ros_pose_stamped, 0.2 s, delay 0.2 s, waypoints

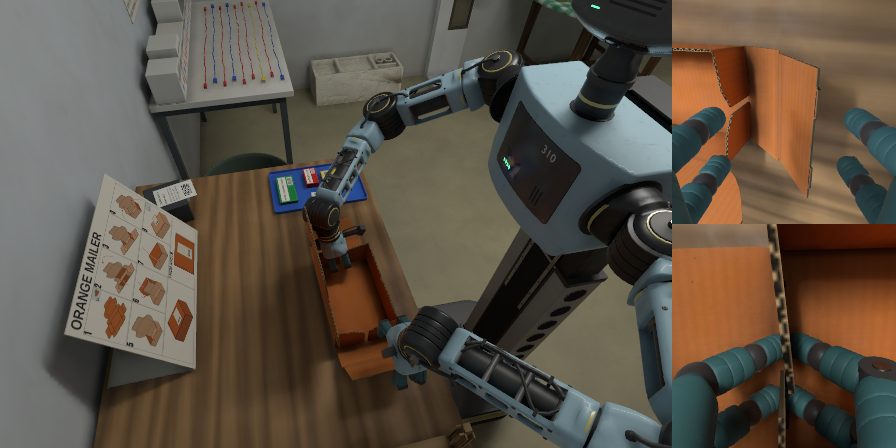R 451 -123 16, -21 0 -98, -4 100 0, 0, tips 18 -4 128, 19 9 128, -19 6 124, -19 -8 124. L 405 206 156, 2 -28 -96, -6 96 -28, 75, tips 19 46 131, 19 -45 131, -19 -45 131, -19 46 131. Base. Camera 581 470 897, -13 -63 -76, -98 19 0
right_pose: {position: {x: 0.4507, y: -0.1228, z: 0.0158}, orientation: {x: 0.018, y: -0.994, z: 0.000, w: 0.108}}
right_gripper: {position: 0.0000}
right_thumb: {thumb_x: 0.0180, thumb_y: -0.0043, thumb_z: 0.1280}
right_index: {index_x: 0.0186, index_y: 0.0088, index_z: 0.1285}
right_middle: {middle_x: -0.0186, middle_y: 0.0056, middle_z: 0.1243}
right_ring: {ring_x: -0.0186, ring_y: -0.0080, ring_z: 0.1243}
left_pose: {position: {x: 0.4047, y: 0.2059, z: 0.1555}, orientation: {x: -0.030, y: 0.990, z: -0.139, w: 0.004}}
left_gripper: {position: 0.0745}
left_thumb: {thumb_x: 0.0185, thumb_y: 0.0458, thumb_z: 0.1310}
left_index: {index_x: 0.0186, index_y: -0.0450, index_z: 0.1308}
left_middle: {middle_x: -0.0186, middle_y: -0.0455, middle_z: 0.1312}
left_ring: {ring_x: -0.0186, ring_y: 0.0458, ring_z: 0.1312}
base: {forward: 0.0000, left: 0.0000, turn_left: 0.000}

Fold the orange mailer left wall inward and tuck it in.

right_pose: {position: {x: 0.4491, y: -0.1236, z: 0.0096}, orientation: {x: 0.017, y: -0.994, z: 0.001, w: 0.112}}
right_thumb: {thumb_x: 0.0184, thumb_y: 0.0129, thumb_z: 0.1173}
right_index: {index_x: 0.0186, index_y: -0.0077, index_z: 0.1204}
right_middle: {middle_x: -0.0186, middle_y: -0.0037, middle_z: 0.1205}
right_ring: {ring_x: -0.0186, ring_y: 0.0030, ring_z: 0.1186}
left_pose: {position: {x: 0.4021, y: 0.2718, z: 0.1513}, orientation: {x: -0.026, y: 0.996, z: -0.086, w: 0.000}}
left_gripper: {position: 0.0759}
left_thumb: {thumb_x: 0.0185, thumb_y: 0.0454, thumb_z: 0.1308}
left_index: {index_x: 0.0186, index_y: -0.0448, index_z: 0.1306}
left_middle: {middle_x: -0.0186, middle_y: -0.0448, middle_z: 0.1312}
left_ring: {ring_x: -0.0186, ring_y: 0.0472, ring_z: 0.1321}
base: {forward: -0.0003, left: 0.0009, turn_left: 0.000}
